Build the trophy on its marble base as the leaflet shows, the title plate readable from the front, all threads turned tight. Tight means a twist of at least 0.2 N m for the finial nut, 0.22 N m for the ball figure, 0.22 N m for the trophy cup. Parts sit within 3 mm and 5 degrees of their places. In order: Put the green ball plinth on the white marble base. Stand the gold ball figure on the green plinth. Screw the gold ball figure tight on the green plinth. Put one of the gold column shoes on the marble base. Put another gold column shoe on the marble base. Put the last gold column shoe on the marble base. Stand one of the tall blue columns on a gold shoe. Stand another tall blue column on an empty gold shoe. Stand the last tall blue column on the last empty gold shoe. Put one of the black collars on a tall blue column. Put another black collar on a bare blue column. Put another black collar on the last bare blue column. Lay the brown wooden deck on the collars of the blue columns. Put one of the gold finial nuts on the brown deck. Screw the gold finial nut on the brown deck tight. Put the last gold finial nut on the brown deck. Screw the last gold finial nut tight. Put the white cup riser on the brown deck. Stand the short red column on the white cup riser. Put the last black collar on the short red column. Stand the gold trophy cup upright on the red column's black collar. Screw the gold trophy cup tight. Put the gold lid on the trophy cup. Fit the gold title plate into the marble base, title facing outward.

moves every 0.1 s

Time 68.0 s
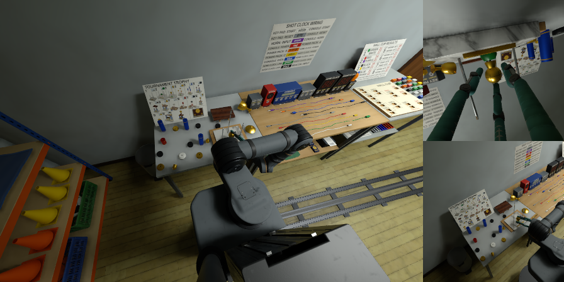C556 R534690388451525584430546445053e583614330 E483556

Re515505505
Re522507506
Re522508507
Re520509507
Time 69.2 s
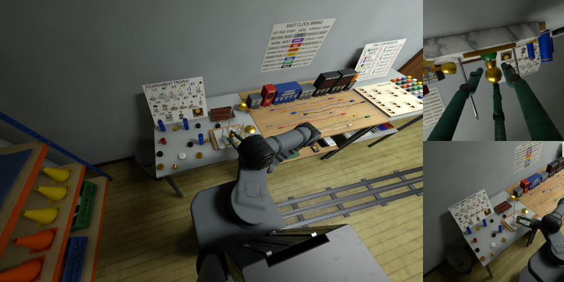C556 R534690388451525584430546445053e603625342 E483556

Re502508515
Re499509516
Re497508516
Re495506515
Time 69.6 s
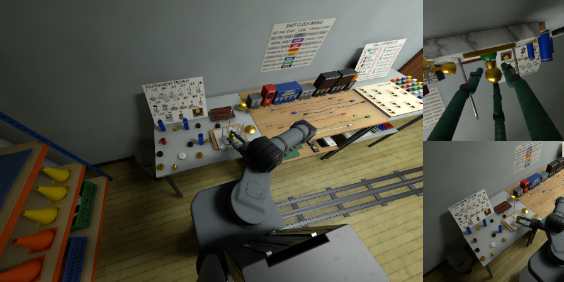C556 R534690388451525583430545445053e603628349 E483556

Re493506514
Re492505514
Re491504513
Re489503513
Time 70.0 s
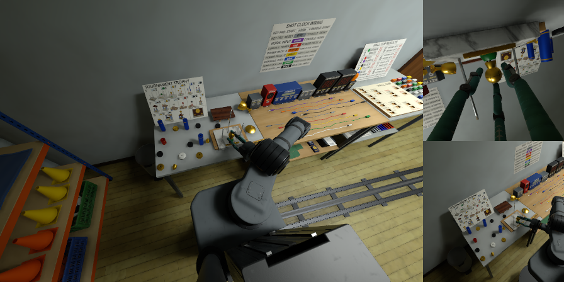C556 R534690388451526583430545445053e600630356 E483556

Re488503512
Re488502510
Re487502509
Re487501508
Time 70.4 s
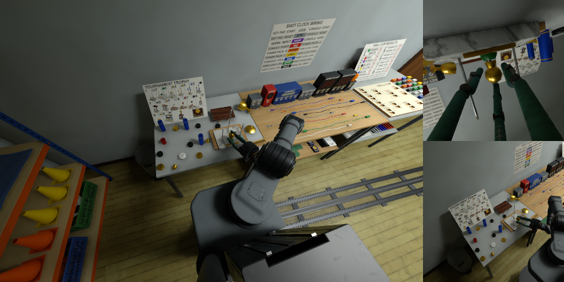C556 R534691388451526583430545445053e595631361 E483556

Re486501507
R500500501e486499507
R501499498500500500504e489498504
R505496490499500499500
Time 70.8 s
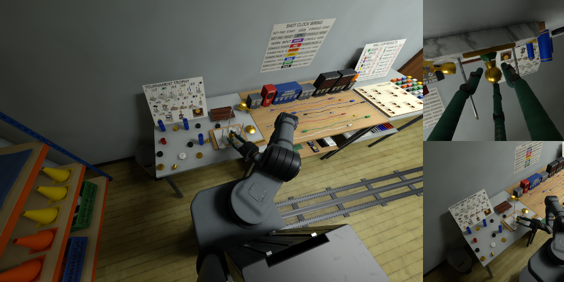C556 R534690388451526583430545445053e590630363 E483556

R508494484497501497500
R506495488495501497500
R502497496495500497500
R501500500495500496500e486484508
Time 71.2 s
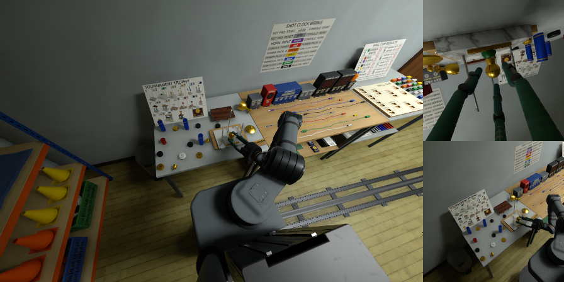C556 R536688383453533582432545443057e592626362 E483556

R501502499494500496500e469477510
R500499499495501497500e456473505
R499496499496501497500
R499496500496501496500
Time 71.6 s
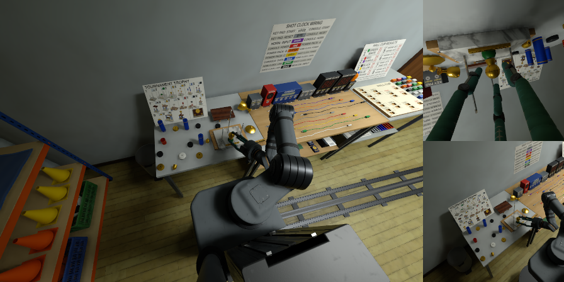C556 R536688383455541579434544439057e579616365 E483556

R500498501495501496500
R499496500492501494500e457440466
R499494498488502491500
R497492496484502489500e463420455
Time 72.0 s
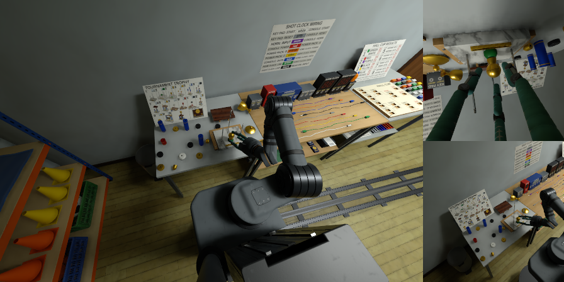C556 R536687383460554574437543435057e565597358 E483556

R496494497482501487500e471423457
R497492496481500486500
R498493496479501486500e478442476
R498495497479501485500e479452475
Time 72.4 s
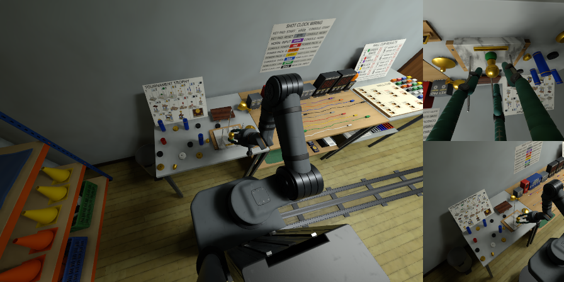C556 R536684381474578557443535426057e554567342 E483556

R498492496480500484500e481463483
R499492496480499484500
R498494498485497488500
R497498499491496493500
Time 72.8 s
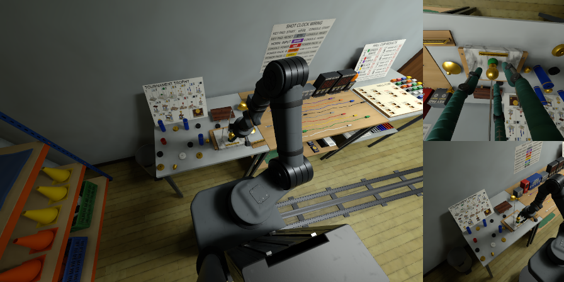C556 R535680380491594533451525416057e548554338 E483556

R499499500495496495500
R500499500496496495500
R500499501495495495500
R500499502495495495500
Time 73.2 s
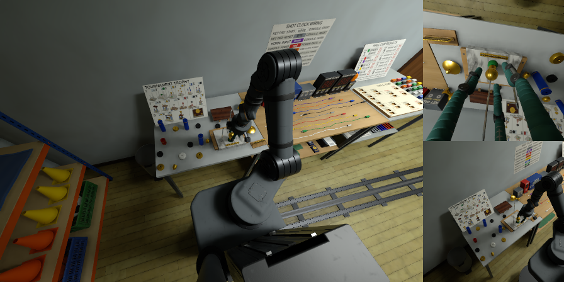C556 R535679380496597525459521411057e543552344 E483556

R500499501495496495500
R499499500496495495500
R499500500497494496500
R500500501498494497500
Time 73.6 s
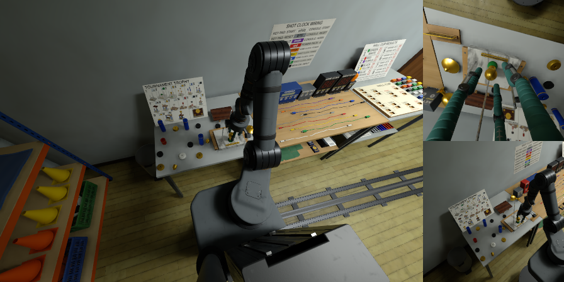C556 R534678380499598519467518407057e538549349 E483556

R501500502498494497500
R499500502498494498500e483501503
R497500502498494498500
R500501500498494497500
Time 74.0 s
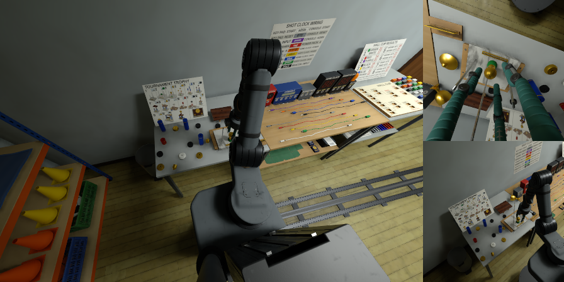C556 R534677382499599516476515404057e533549349 E483556

R503501499497494496500
R502500500497494496500
R501500500498494496500
R501499503498491497500
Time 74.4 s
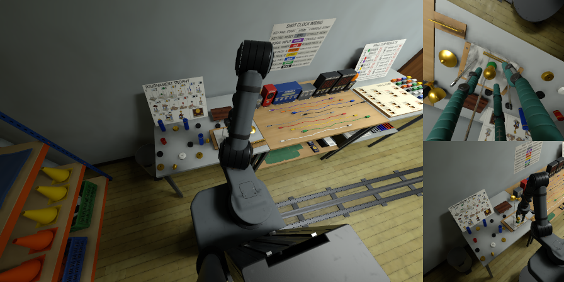C556 R534677382503599513487513402057e528550349 E483556

R500498506495479497500
R499497510493467497500
R498497512494461498500
R498498512495460499500
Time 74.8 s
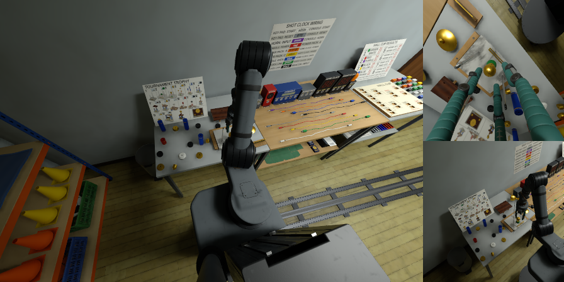C556 R533676385503600505530504405057e528551352 E483556

R498501511496460500500
R498505511496463501500
R498512509497473501500
R499516505499485501500
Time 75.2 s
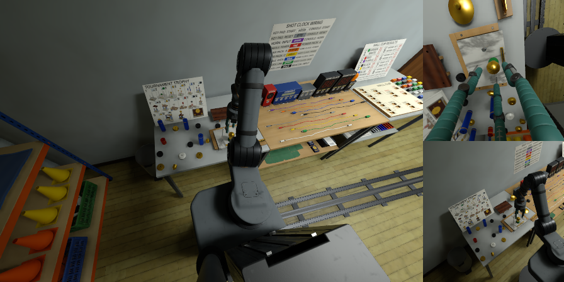C556 R532678390501600500574499433057e531555358 E483556

R500511502500494501500
R500503500
R500500499501500500500
hold
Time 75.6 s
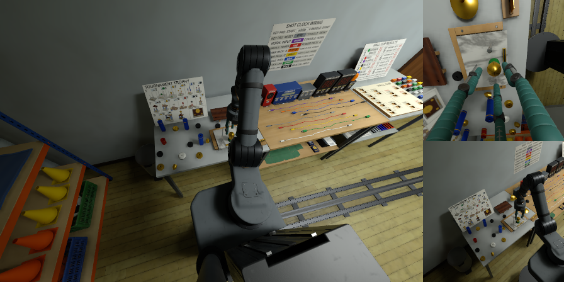C556 R532681390500600500578500437057e531556360 E483556

hold
hold
hold
R501508499
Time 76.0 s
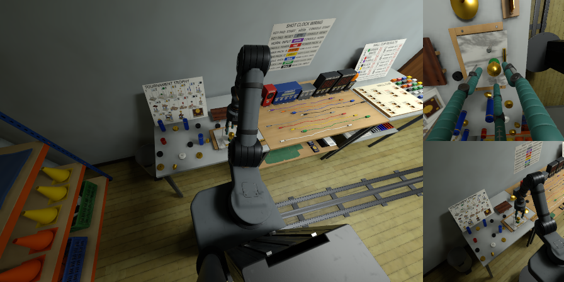C556 R532681390500600500578500437057e531556360 E483556

R502517499
R502521499
R501519500500500500478
R500511500
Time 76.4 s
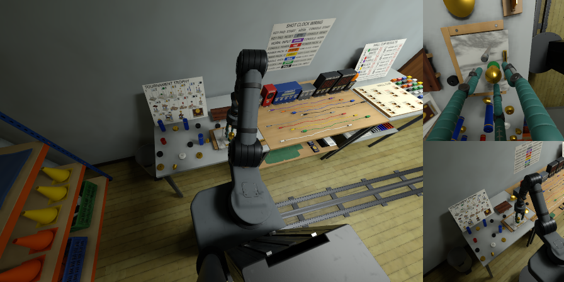C556 R533690389500600499578499437054e532561365 E483556

hold
hold
hold
hold
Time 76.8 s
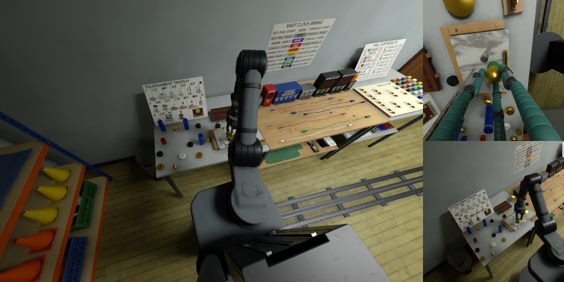C556 R533690390500600500578500437040e532562366 E483556

hold
R500500500500500500494
R500500500500504500500
R500500500500524500500
